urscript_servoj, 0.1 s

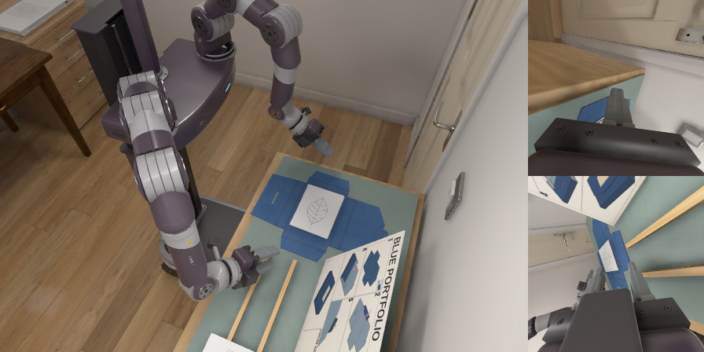R joints 48 68 12 83 -112 -66 101, 452 -342 101, 48 72 -50, -18 -48 -86, 44. L joints -19 43 49 95 17 -59 -88, 488 97 72, 79 -1 -62, 62 -2 79, 0. Torso joints 847. Base. Camera 623 -752 1012, -25 57 -79, 93 37 -2
servoj([0.8354, 1.1883, 0.2066, 1.4517, -1.9630, -1.1434, 1.7681]) # right
rq_move(136) # right
servoj([-0.3352, 0.7560, 0.8597, 1.6543, 0.2932, -1.0303, -1.5294]) # left
rq_move(255) # left
set_torso([0.847])
set_base([0.000, 0.000, 0.0000])

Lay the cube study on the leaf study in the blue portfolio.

servoj([0.9610, 1.1932, 0.2259, 1.4603, -1.9100, -1.1712, 1.7235]) # right
set_base([0.000, 0.000, -0.0002])
